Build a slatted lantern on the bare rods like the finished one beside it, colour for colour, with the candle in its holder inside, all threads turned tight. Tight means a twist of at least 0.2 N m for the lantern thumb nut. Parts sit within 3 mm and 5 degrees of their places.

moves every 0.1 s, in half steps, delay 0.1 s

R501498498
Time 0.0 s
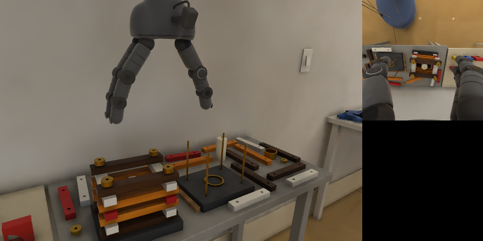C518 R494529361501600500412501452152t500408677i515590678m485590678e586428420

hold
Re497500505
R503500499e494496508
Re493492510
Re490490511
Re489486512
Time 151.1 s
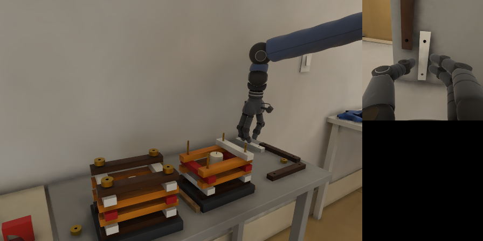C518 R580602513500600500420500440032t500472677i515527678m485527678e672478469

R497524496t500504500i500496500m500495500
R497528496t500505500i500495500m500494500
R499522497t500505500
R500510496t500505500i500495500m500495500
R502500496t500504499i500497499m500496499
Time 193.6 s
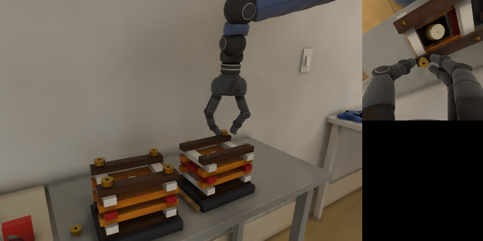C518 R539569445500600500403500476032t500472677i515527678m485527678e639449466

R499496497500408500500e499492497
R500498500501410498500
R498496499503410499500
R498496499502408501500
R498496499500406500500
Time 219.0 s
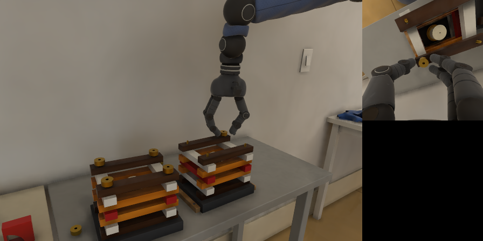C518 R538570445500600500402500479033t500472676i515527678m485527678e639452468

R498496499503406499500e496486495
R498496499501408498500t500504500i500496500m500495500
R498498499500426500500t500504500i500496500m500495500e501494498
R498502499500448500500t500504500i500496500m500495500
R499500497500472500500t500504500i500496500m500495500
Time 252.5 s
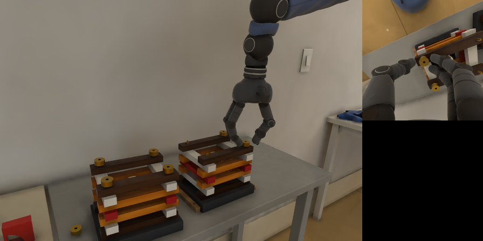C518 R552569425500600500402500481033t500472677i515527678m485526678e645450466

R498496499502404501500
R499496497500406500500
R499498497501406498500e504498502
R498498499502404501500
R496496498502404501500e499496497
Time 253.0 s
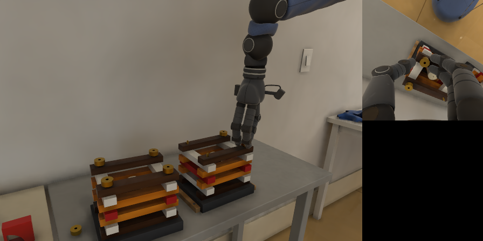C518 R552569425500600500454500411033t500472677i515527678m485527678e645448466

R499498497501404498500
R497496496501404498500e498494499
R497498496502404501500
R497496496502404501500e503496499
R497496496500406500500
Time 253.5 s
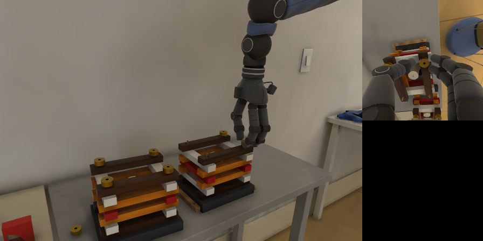C518 R551569425500600500542500409033t500472677i515527678m485527678e644447466

R497496496500406500500e501496498
R500498496502404501500
R498498495502404501500e501496498
R499498493500404500500
R501496494500404500500e504496497
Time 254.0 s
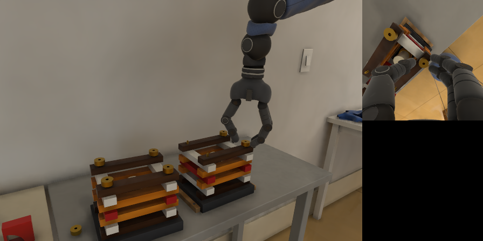C518 R550569425500600500597500477033t500472677i515527678m485527678e643444465

R502498496502406501500
R500496496502404501500
R501496494503404499500e500498500
R503498495501406498500e499492497
R503498495500406500500
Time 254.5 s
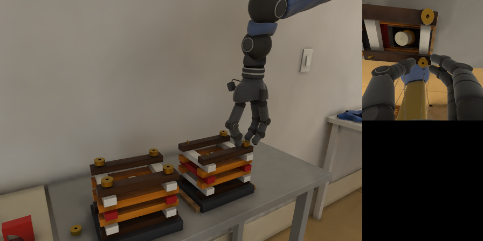C518 R551569424500600500573500569033t500472677i515527678m485527678e642442464

R500496496500404500500e507498499
R502496496502404501500t500507500i500493500m500493500
R502498496502404501500t500502500i500499500m500499500e505496498
R504500497500410500500t500511496i500492498m500492498
R502500496501430498500t500505500i500496500m500496500
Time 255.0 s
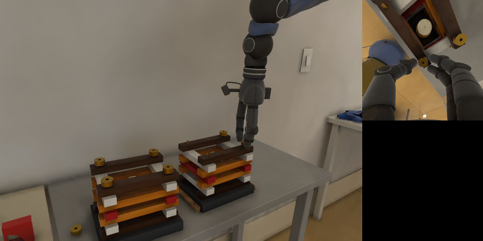C518 R551569424500600500500500600026t500476677i515524678m485523678e642441463

R501500498500456500500t500504501
R501500498500480500500t500496502i500498501m500498501
R501500498500504500500i500496501m500497501e503498499
R499498497500544500500t500507498i500496499m500496499
R497496496500578500500t500519493i500489496m500489496
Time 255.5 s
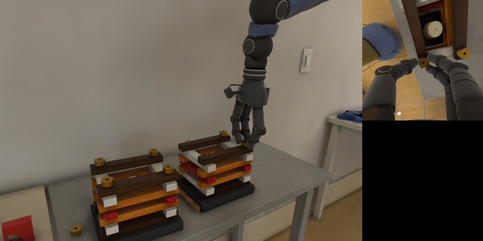C518 R551570424500600500478500598020t500476677i515519678m485518678e642440463

R497498496500592500500t500525490i500485494m500485494e502512505
R498498499500594500500t500518493i500489496m500490496
R497496501500596500500t500516494e503512504
R497496501500596500500t500515494i500491496m500492497
R497496501500594500500t500513495i500492497m500493497e505508503
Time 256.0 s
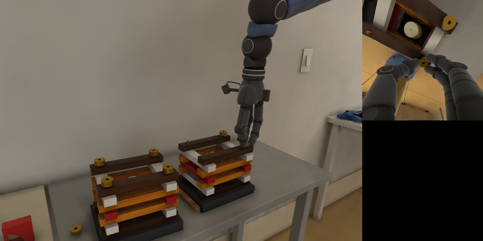C518 R551570423500600500560500580012t500481676i515516677m485515677e642442464

R498496504500594500500
R498496504500594500500i500493498m500494498e505508503
R499496502500594500500t500512496
R501496503500594500500
R501498503500596500500t500511496e507510504
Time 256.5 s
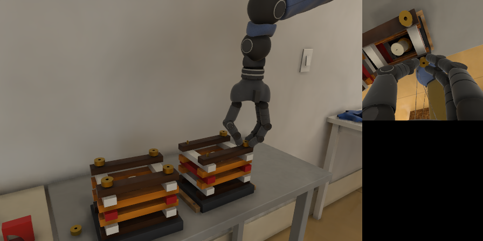C518 R550570424500600499600500496012t500482676i515517677m485516677e643445465

R503498504500596500500i500493498
R503498504501594498500t500509497i500494498m500494498e507510504
R503498504501594498500t500508497i500495498
R504496502500594500500m500495498e510510503
R504498502500594500500t500507497
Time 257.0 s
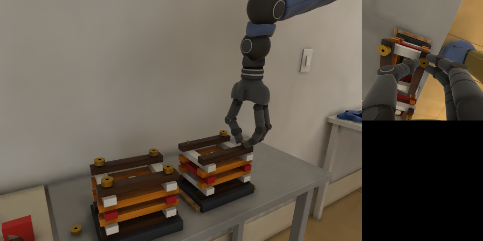C518 R550570425500600500559500420013t500482676i515518678m485517678e643446465

R504498502500594500500e505510503
R504498500500594500500m500494498
R504498500500596500500t500508497i500493497m500492497e510510503
R505498498500596500500t500509497i500492497
R505496498500594500500m500491497e508508502
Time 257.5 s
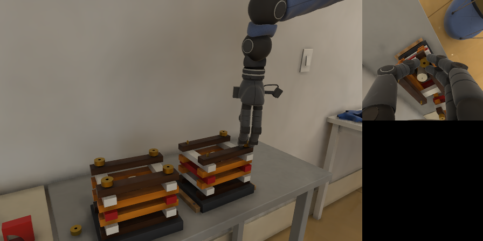C518 R551570425500600500475500403013t500483676i515518677m485517677e644448466

R504498497500594500500
R504498497500594500500i500491497
R504496497498594499500i500492497m500492497e506506501
R502498496498594499500
R502498496500594500500t500507497
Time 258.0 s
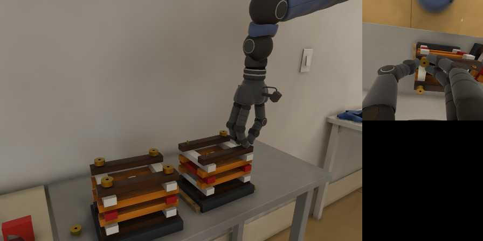C518 R552570425500600500413500450012t500483676i515518677m485517677e645449466

R502496496500594500500i500493498m500493498e505510503
R500498496500594500500
R500498496500594500500t500505498i500495498m500495498e504508502
R499498497500594500500t500502500i500499500m500499500
R499498497500590500500t500499500i500501500m500501500e505508503
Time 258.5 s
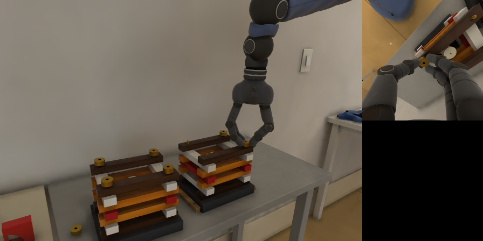C518 R552570424500600500407500536013t500482676i515518677m485516677e645451467

R501498498500558500500t500498500i500503500m500503500
R501498498500522500500t500497499i500505500m500504500
Rt500494500i500506500m500506500
Rt500491500i500509500m500507500
Rt500494500i500506500m500506500
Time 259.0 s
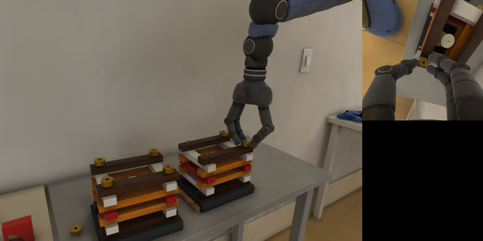C518 R552570424500600500425500566023t500477676i515523678m485521678e644451467

Ri500503500
R499496497500498500500
R499494497500484500500
R501492498502466501500
R501494498502442501500e507498499
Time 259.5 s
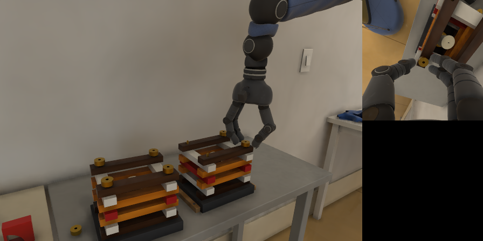C518 R552569424500600500419500559032t500472676i515528678m485526678e645451467

R501496498500420500500
R501498498501410498500e506496501
R500498500501406498500m500501500
R500496500502406501500e504498497
R500496500502406501500
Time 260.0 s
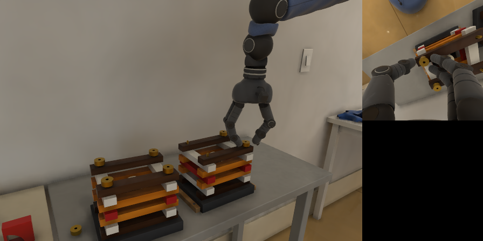C518 R552569424500600500401500485033t500472676i515528678m485527678e645450467

R500496500500406500500
R498498499500406500500e503498499
R498498499502408501500
R496496498503408499500
R497498496503406499500e498498499
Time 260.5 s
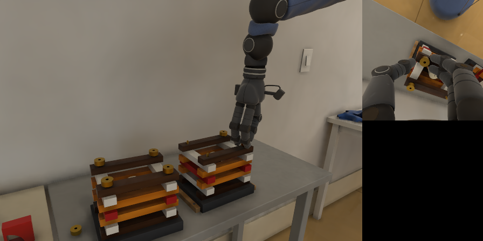C518 R552569425500600500448500414033t500472676i515528678m485527678e645448466

R497498496500406500500
R499498497500408500500e504494497
R499498497502408501500
R497496496502406501500t500505500i500495500m500495500
R497496496501406498500t500507500i500492500m500493500e500496500
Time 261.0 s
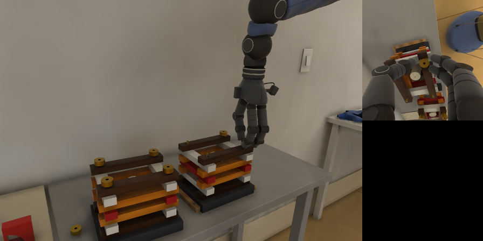C518 R551569425500600500533500406033t500472676i515528678m485527678e644447466

R497498496501412498500t500509498i500494499m500494499
R498500495502432501500t500504500i500496500m500496500
R500502496502456501500t500504501i500496501m500496501
R501500498500480500500i500497501m500497501
R499498497500504500500t500499500i500496500m500501500e504500500
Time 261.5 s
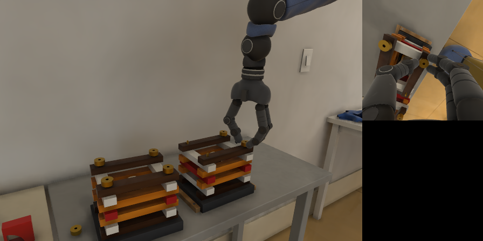C518 R551570425500600500582500443017t500480676i515520678m485520678e643446465

R501498498500544500500t500508496i500494497m500493497e506502501
R501498498500580500500t500517492i500488495m500486494
R503498499500594500500e509512505
R503496499500594500500t500516493m500486495
R502496496500596500500i500489496e509510505
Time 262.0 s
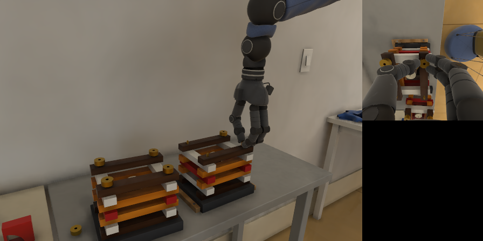C518 R551570425500600500530500405012t500483675i515516677m485519677e643447466

R502496496500596500500t500515494i500490496
R502496496500594500500e509510505
R501496498500594500500
R501496498500596500500e512506504
R499496497499596502500t500513495i500491497m500487496
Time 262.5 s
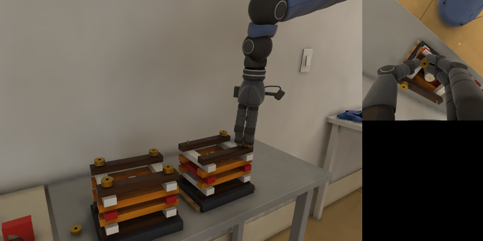C518 R552570425500600500452500412012t500484675i515517677m485519677e644449466

R499496497499596502500t500506498i500495499m500494498e508508502
R499496497500594500500t500500499i500499500m500501500
R499496497500574500500t500498500i500501500m500502500
R498496499500536500500t500497500i500503500m500503500
Rt500497500i500504500m500504500
